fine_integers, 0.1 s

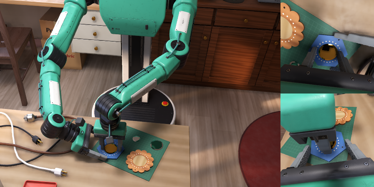R 770 -26 19, -8 85 -53, 100 9 -1, 91. L 770 -1 21, 0 0 -100, 1 -100 0, 54. Camera 1494 163 919, -76 -6 -65, -10 99 2
77028,-2586,1894,-15223,-16564,-8375,9094,76983,-81,2102,31397,85,-30,5421

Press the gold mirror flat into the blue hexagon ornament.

77055,-2660,1888,-15244,-16571,-8343,8509,77002,335,1978,31396,101,-55,5403
